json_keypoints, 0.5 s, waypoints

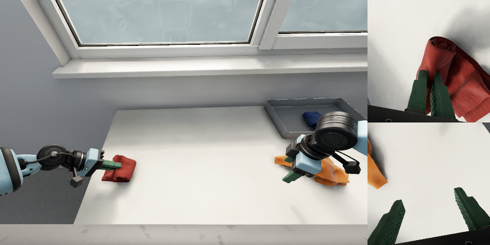R 372 -356 902, 0 0 -100, -87 49 0, 70. L 419 271 821, 19 -68 -70, -20 68 -71, 7. Base. Head 0 48. Camera 156 0 1379, 67 0 -74, 0 -100 0
{"right": {"points": [372.3, -356.2, 1022.3, 411.8, -378.4, 902.3, 332.9, -334.2, 902.2]}, "left": {"points": [396.1, 352.5, 906.0, 416.2, 279.8, 811.7, 421.8, 261.2, 831.2]}, "base": [0.0, 0.0, 0.000], "head": [0.000, 0.837]}

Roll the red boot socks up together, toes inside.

{"right": {"points": [372.4, -356.2, 1022.2, 411.9, -378.3, 902.2, 332.9, -334.3, 902.2]}, "left": {"points": [386.6, 376.3, 883.3, 413.7, 298.1, 795.4, 419.5, 282.6, 814.8]}, "base": [-0.1, 0.1, 0.000], "head": [0.000, 0.836]}
